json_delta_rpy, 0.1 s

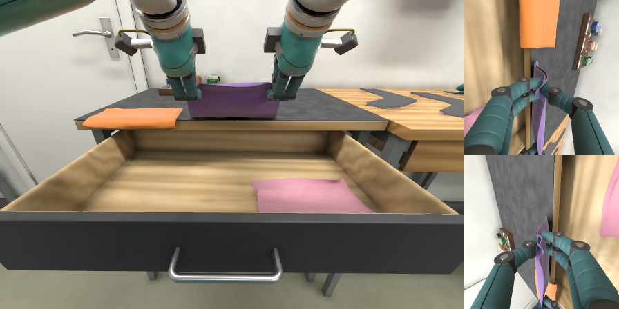R 585 -91 884, 74 2 -67, -67 -2 -74, 0, tips 0 -6 146, 12 7 146, -12 7 147. L 587 82 884, 75 0 -66, 66 0 75, 0, tips 0 5 142, 12 -6 144, -12 -7 144. Base. Head 0 29. Camera 188 0 945, 88 0 -48, 0 -100 0

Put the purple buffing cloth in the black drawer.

{"right": {"position": {"x": -7.5, "y": 0.6, "z": 5.3}, "rotation": {"roll": -0.2, "pitch": 1.9, "yaw": 0.0}, "thumb": {"thumb_x": 0.0, "thumb_y": 1.1, "thumb_z": -1.0}, "index": {"index_x": 0.0, "index_y": -1.0, "index_z": -0.5}, "middle": {"middle_x": 0.0, "middle_y": -1.0, "middle_z": -0.5}}, "left": {"position": {"x": -7.6, "y": 0.8, "z": 5.2}, "rotation": {"roll": 0.0, "pitch": 2.2, "yaw": 0.0}}}
